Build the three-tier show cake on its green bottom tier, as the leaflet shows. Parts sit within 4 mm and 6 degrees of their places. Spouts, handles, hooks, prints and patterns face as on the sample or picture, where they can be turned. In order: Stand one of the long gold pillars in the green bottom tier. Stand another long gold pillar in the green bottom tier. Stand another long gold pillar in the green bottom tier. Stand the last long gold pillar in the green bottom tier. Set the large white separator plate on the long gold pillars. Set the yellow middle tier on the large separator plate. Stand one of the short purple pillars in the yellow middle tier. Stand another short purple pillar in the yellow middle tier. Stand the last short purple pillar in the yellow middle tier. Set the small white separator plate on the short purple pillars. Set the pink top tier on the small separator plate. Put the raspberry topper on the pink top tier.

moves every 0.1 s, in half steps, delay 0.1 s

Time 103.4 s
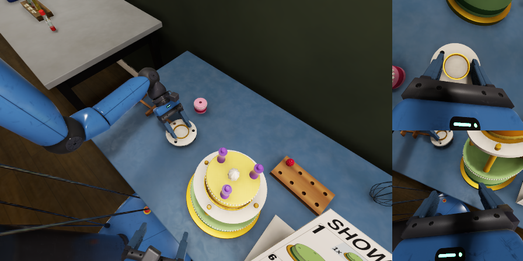C559 R476631256514571569598500480094e396575185 L482659344547571447425500434064e411602309

L500502500500500500490
L500502500500500500490
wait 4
L501486498
L501466498
L502434496
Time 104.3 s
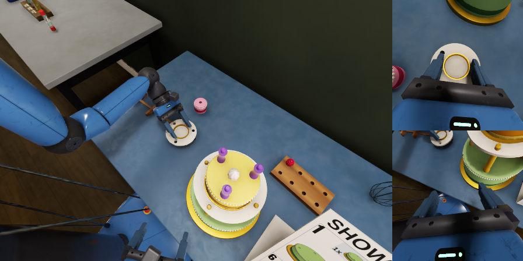C559 R476631256514571569598500480094e396575185 L482657344547571447425500434063e411602308

L504410493500498500500
L508398489500496500500
L511394483498496499500
L517396477498494499500
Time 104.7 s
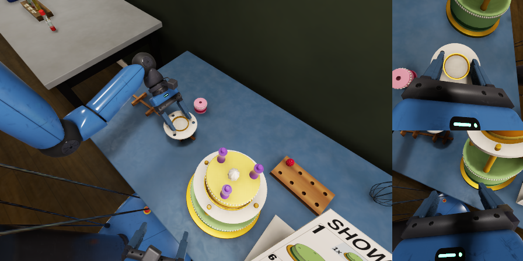C559 R476631256514571569598500480094e396575185 L483637342548571449427500432063e409602306

L521398473498492499500
L525402466498492499500
L529406459500492500500
L533408452498492499500
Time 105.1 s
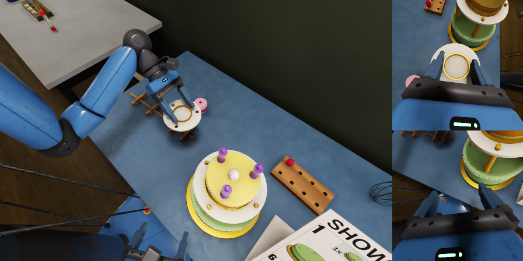C559 R476631256514571569598500480094e396575185 L488615335551571452431500428063e410602307

L537412447498492499500
L540420442
L543428437
L546434431498504499500
